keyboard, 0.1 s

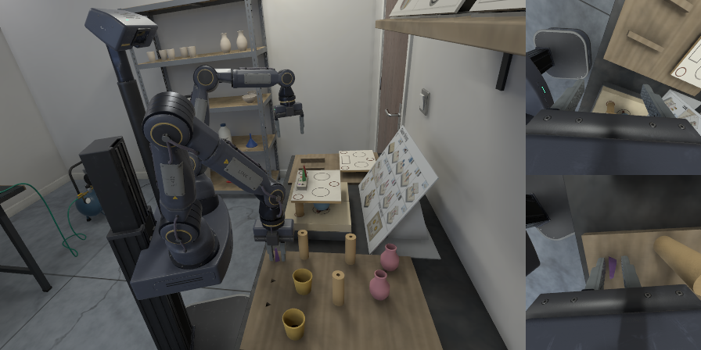R -29 606 665, 0 100 0, 99 0 -16, 25. L 70 407 1192, 1 99 -10, 99 0 10, 90. Base. Camera 644, -5 45 89, 99 12 0

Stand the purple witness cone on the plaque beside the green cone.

R> x25
